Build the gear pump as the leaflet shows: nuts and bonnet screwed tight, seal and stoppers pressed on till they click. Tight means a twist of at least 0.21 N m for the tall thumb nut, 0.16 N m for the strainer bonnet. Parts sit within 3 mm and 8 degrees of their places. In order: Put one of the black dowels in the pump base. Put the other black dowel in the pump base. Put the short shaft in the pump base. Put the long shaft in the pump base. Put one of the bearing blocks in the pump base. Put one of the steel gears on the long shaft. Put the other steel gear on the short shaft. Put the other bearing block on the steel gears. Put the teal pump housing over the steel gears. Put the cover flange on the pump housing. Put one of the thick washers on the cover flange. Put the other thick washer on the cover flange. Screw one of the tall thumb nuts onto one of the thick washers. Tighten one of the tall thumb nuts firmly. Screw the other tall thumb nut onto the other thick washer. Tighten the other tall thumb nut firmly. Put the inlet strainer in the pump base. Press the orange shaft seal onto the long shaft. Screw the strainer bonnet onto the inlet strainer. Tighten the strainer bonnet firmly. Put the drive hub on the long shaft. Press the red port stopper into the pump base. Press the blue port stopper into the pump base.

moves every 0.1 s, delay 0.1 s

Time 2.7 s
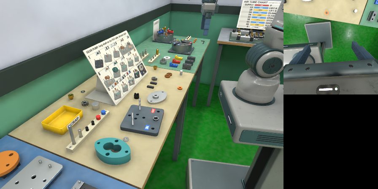C531 R576557491500600500517500598110e637475432

hold
R500497500
R500491500e500491500
R500482500e500482500
R500476500e501477500
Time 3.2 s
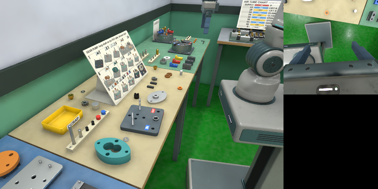C531 R576552491500600500517500598110e637471432

R500474500e501478500
R500475500e501478500
R500478500e500478500
R500481500e499478500
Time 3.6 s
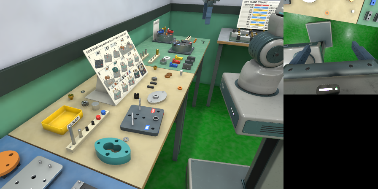C531 R576543491500600500517500598110e637462432

R500486500e497479500
hold
hold
hold
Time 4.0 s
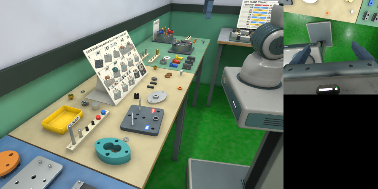C531 R576539491500600500517500598110e636456432

hold
hold
B502500499
B510500492
B524500481
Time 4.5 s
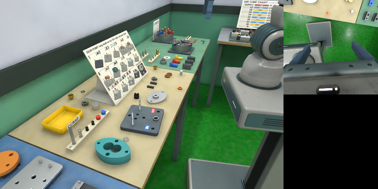C531 R575539491500600500518500598110e635457432

R498501501 B539499468
B551498459
R499500501 B559497454
B561497454
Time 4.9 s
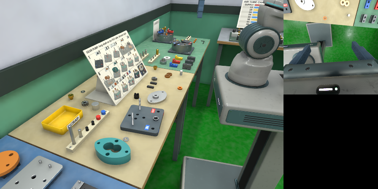C531 R563539502500600500529500596110e617457436

B558498456
B550498462
B539499470
B525499481
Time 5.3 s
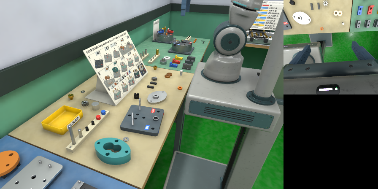C531 R552539514500600500539500592110e598457443

B511500493
hold
R501500499
hold
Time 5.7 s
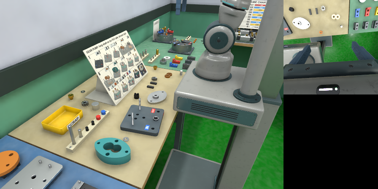C531 R551539516500600500541500591110e595457444

hold
hold
hold
hold
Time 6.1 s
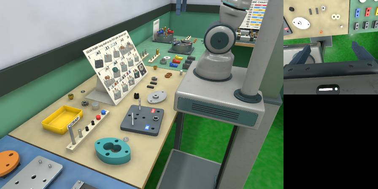C531 R550539516500600500541500591110e595457444

R499501499500500500460
R494504493500499500460
R487509486500498500460
R477516475500497500460
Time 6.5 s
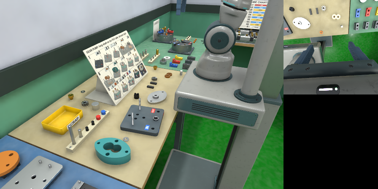C531 R548541513500600500539500592069e595457444

R468522466500496500460
R462526459500494500489
R460529456500493500500
R459530454500493501500
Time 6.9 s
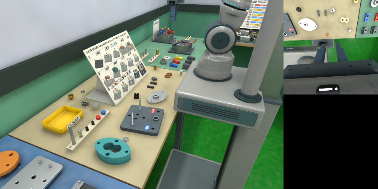C531 R535550500500600500533499594027e593456444

R459529454500493501500
R458529454499492500500
R458530455499491500500
R458530455499491501500
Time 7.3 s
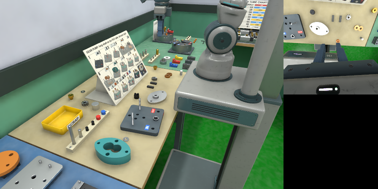C531 R518563481501600500523500597027e580455447

R458529455500492501500
R458529454500491501500
R457530454499491501500
R457529454499491501500
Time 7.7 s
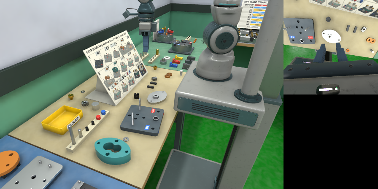C531 R498577459500600500509500600027e560457446

R458529455500491501500
R457530455500491501500
R457530454499491500500
R457530454499491500500e451524477
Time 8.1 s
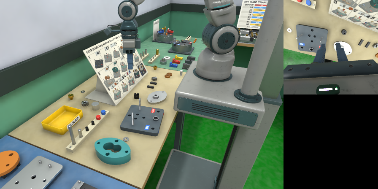C531 R483588443500600501497500600027e538464440

R457529455500491501500e455527475
R457529454500492501500
R457530455500493501500
R457530455500493501500
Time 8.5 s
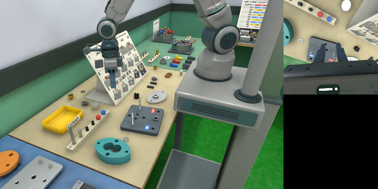C531 R465600423501600500485500599027e519476430

R457530455500493501500
R461530459499494501500
R467529466499495501500
R478525478
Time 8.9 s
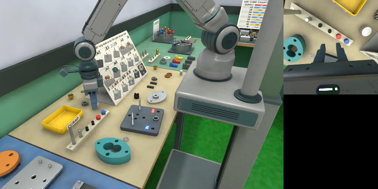C531 R449613406501600500477500597027e506492421

R488520489
R495511497500499501500
R498504500
hold
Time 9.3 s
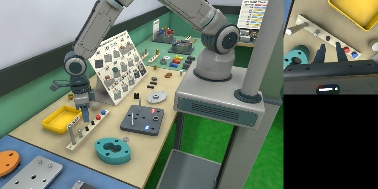C531 R444620401500600500474500597027e503497418

hold
R499505498
R498512495
R498520493
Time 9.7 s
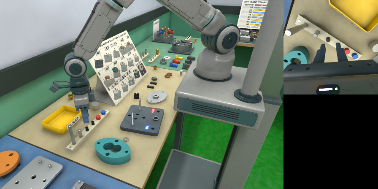C531 R444623400500600500474500597027e502499418

R499524495
R499520497
R500513499
R500507500
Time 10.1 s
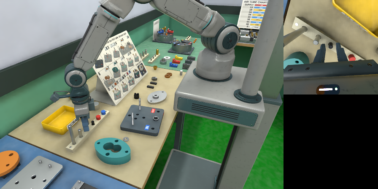C531 R444630399500600500474500597027e499505416

hold
hold
R500500500500500500490
hold
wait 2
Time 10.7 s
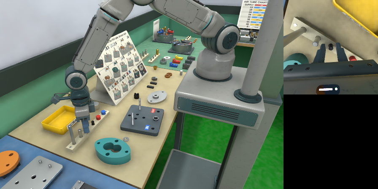C531 R443631399500600500474500597027e498505416

R501500501
hold
hold
R500500500500500500489
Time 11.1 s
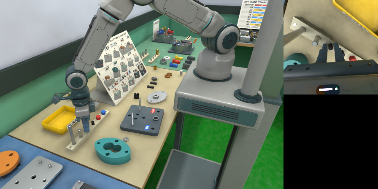C531 R444631399500600500474500597011e498505416

hold
hold
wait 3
R500491500
R502481501
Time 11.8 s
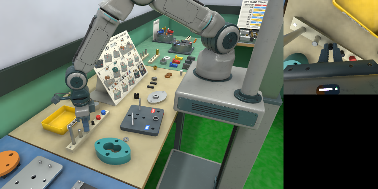C531 R444630399500600500474500597010e499504416

R513474508
R527475516
R542483524
R552492530
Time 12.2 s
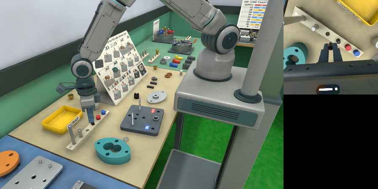C531 R454621405499600500474500597010e506492420

R556497533
R556497533
R552499530500500499500
R545502526
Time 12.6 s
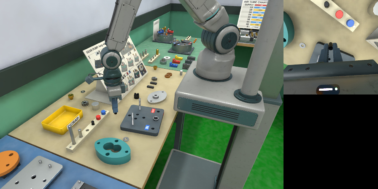C531 R477620418499600500474500597010e514481427

R531507517
R517510510
R507508504
hold
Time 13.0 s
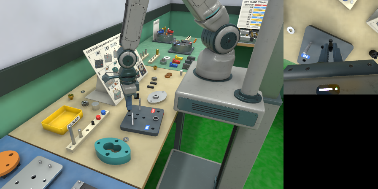C531 R486623423500600500474500597010e514481429

hold
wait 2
R500502500
R500504500
R500505500
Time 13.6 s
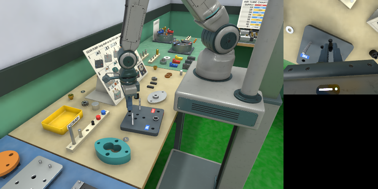C531 R486624423500600500474500597010e513482429

R500505500
R500506500
R500506500
R499505499
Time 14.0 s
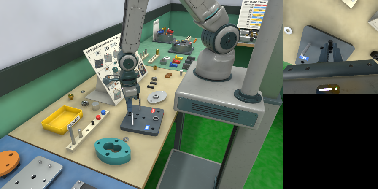C531 R486626423500600500474500597010e511483428

R499505499
R500505500
R500505501
R500505501
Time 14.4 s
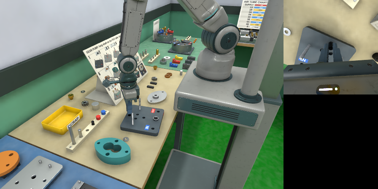C531 R486628423500600500474500597010e510485428

R500505500
R500505500
R500505500
hold
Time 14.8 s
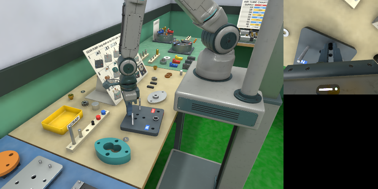C531 R485630423500600500474500597010e508487428

R501501500
hold
hold
R500500500499500500515
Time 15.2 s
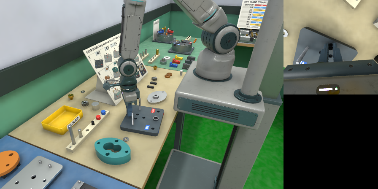C531 R486631423500600500474500597010e508487428

R500500500499500500508
R500500500500500500500
hold
R500498500
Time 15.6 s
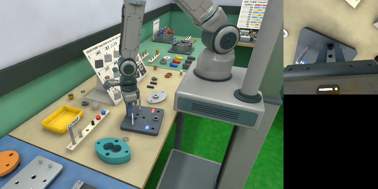C531 R486631422500600500474500597018e508487428

R500489501
R496480499
R480476492
R460477485500500500509
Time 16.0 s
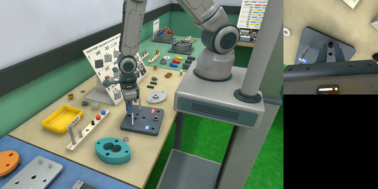C531 R484625422500600500474500597018e512483429

R445483479
R439490476
R439496476e482524486
R445500479
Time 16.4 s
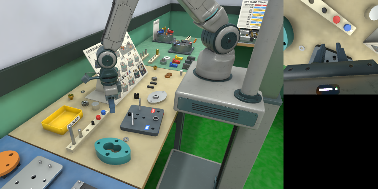C531 R458619412500600500474500597027e508488425

R463507485
R481512492
R494509498
R499503500
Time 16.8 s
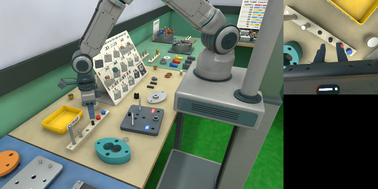C531 R447622408500600500474500597027e502496422

hold
hold
R500505500
R501510500
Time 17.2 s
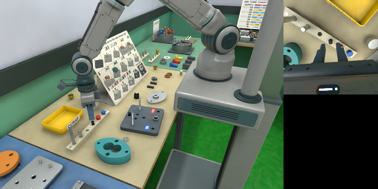C531 R448623408500600499474500597027e502496422

R501515500
R500517500
R500514500
R500510500
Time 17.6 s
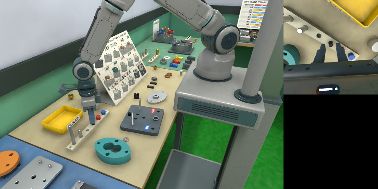C531 R448629408500600500474500597027e499501421

hold
R501502500
hold
R500501500500501500490
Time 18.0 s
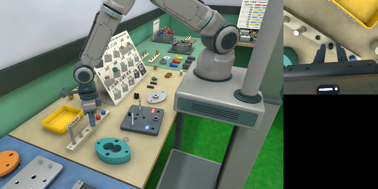C531 R448631408500600499474500597027e499501421

hold
hold
hold
R500500501500500500488
hold
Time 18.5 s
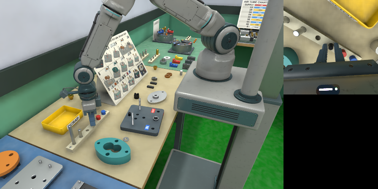C531 R448631408500600499475500597010e499502421

hold
hold
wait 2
R501489500
R504479500
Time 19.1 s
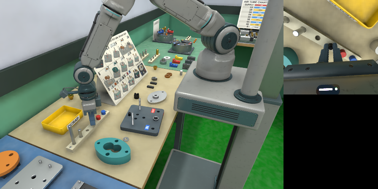C531 R448630408500600499475501597010e499501421

R519474504
R538478508
R554486511
R564494512
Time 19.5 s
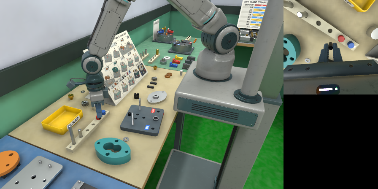C531 R465621411499600499475500597010e508488423

R569499513
R569500513
R564501513
R557503511
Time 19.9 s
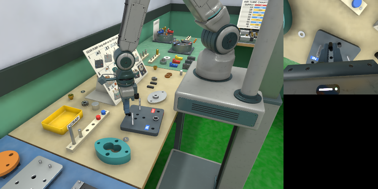C531 R490621416499600499475500597010e518479424

R540507508
R523511505
R509508502
hold
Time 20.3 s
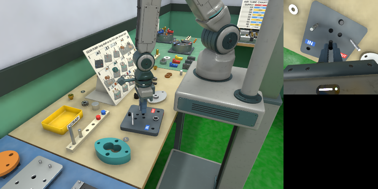C531 R502624418500600500475500597010e518479424

R500500500
hold
hold
hold
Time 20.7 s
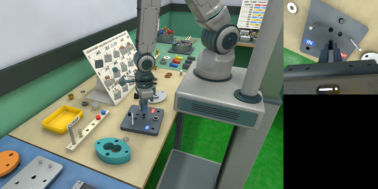C531 R502624418500600500475500597010e518479424

R500501500
R499503500
R499505500
R499505500
R500505500
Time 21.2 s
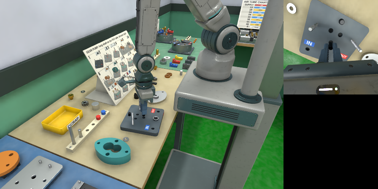C531 R501626418500600500475500597010e516481423

R500505500
R500505501
R500505501
R500505500
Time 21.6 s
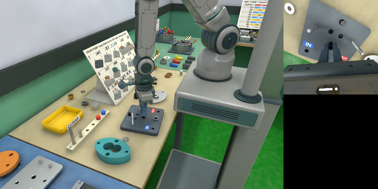C531 R501628418500600500475500597010e514482423

R500505500
R500506500
R500506500
R500504500
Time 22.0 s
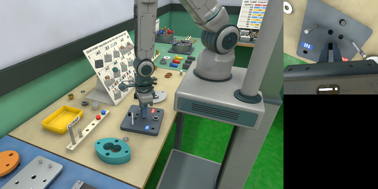C531 R501630418500600500475500597010e512485422

hold
hold
R499501500500500500514
R499501500500500500508
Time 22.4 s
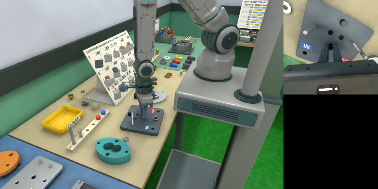C531 R501631418500600500475500597016e512485422

hold
hold
R501495500
R500486500
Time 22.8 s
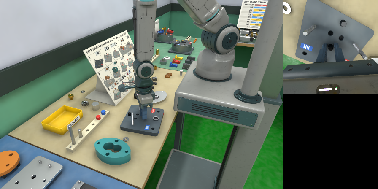C531 R501631418500600500475500597018e512484422

R497475498
R490464496
R477464489500500500509
R460474481
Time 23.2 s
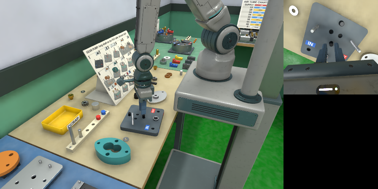C531 R497618416499600500475500597020e523475424

R447486475
R441493473
R441495473
R442495473
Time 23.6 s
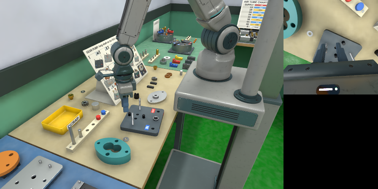C531 R476613407500600500475500597027e518480420

R442496473
R441496473
R445500474500499500500
R451505477
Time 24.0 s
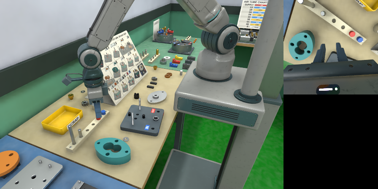C531 R452612396500600500475500597027e508491416

R465511483
R482516491
R495514497
hold
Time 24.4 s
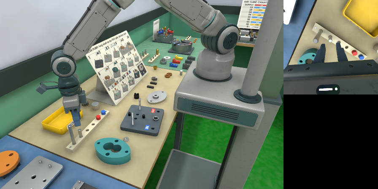C531 R440617390501600500474500597027e502501413

hold
hold
hold
R500506500
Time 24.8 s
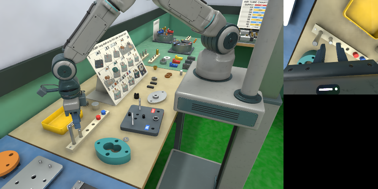C531 R440618390500600500474500597027e502501413

R500512500
R500517500
R500518500
R501516500
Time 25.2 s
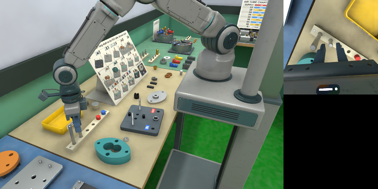C531 R440625390500600500474500597027e500505412

R501511500
R500506500
hold
hold
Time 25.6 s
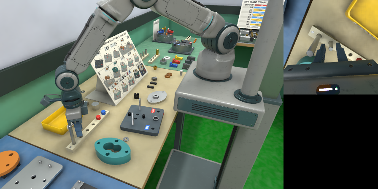C531 R440627390500600500474500597027e499507412

R500499500500500500490
hold
R500500500
hold
R500500500500500500489
